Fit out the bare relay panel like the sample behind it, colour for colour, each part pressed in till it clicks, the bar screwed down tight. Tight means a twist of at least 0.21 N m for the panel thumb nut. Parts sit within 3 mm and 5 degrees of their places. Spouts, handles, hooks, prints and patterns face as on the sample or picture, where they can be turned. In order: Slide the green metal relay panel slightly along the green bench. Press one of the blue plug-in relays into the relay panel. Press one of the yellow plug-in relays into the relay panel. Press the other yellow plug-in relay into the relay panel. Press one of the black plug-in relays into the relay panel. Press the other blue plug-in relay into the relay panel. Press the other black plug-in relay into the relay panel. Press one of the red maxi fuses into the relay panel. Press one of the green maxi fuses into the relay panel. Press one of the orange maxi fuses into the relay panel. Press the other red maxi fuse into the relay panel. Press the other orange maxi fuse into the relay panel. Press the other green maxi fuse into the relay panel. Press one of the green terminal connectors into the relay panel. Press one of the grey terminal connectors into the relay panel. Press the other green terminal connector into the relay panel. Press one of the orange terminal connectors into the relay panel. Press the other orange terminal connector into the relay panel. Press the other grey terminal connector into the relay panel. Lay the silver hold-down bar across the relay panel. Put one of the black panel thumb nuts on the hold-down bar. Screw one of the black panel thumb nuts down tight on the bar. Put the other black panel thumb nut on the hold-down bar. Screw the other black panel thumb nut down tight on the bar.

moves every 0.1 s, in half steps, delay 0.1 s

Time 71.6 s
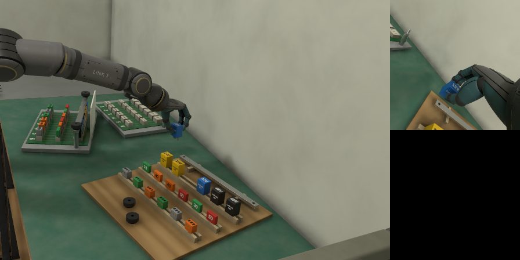C523 R498619533520597516577475558018t512524604i521555605m506555605e409558464

R454496623e494492576
R455496625500506500500e496504574
R457494624500506500500e501516569
R457494624500506500500e505530566
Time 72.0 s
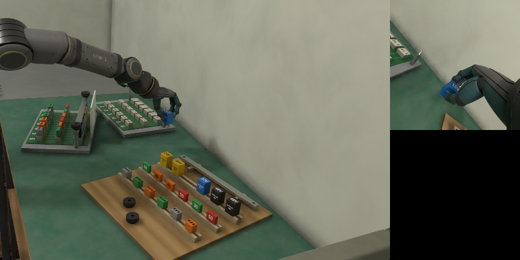C523 R490618554520597515579475556018t512524604i521555605m506555605e408558476

R456494622500506500500e510546561
R454496621e520576553
R462498599e528596537
R468500575502500498500e533620522
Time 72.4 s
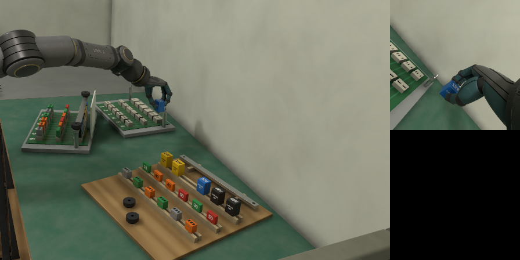C523 R482618575520597514580475554018t512524604i521555605m506555605e411569486

R485498540502502498500e525612512
R497496515502504498500e513578504
R506494499
hold
